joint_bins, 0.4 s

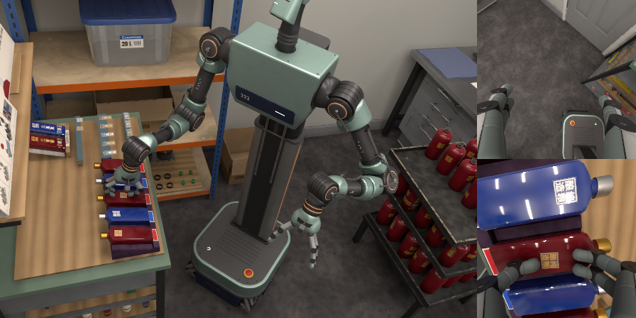R joints 7 10 100 -1 -95 48, 495 -329 79, 20 -18 -96, 64 -72 27, 44, tips 0 -31 129, 12 30 131, -12 30 131. L joints -10 41 137 32 -92 119, 421 311 212, 43 0 -90, 0 -100 0, 126, tips 0 75 145, 12 -74 147, -12 -74 147. Torso joints 785. Base. Camera 1209 422 1331, -65 -29 -71, -52 85 13

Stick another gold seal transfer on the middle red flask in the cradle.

130 129 126 129 128 128 89 128 128 128 128 128 128 128 128 128 128 128 128 128 128 128 255 128 128 128 128 128 128 128 128 128 128 128 128 128
